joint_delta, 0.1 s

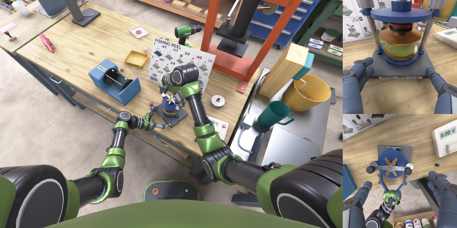R joints -21 14 105 17 -84 156, 542 -13 1111, -1 -1 -100, -66 -75 1, 121, tips 0 -70 146, 12 68 147, -12 68 146. L joints 2 5 66 66 -88 -6, 532 40 934, 57 -69 -45, -79 -61 -7, 112, tips 0 66 145, 12 -64 146, -12 -64 147. Torso joints 816. Base. Camera 94 -2 1802, 46 -1 -89, -2 -100 0

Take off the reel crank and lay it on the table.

R513546449492511507501t500499500i500500500m500501500 L498501490485505496497t500498501i500500500m500503501 T499 B500500500
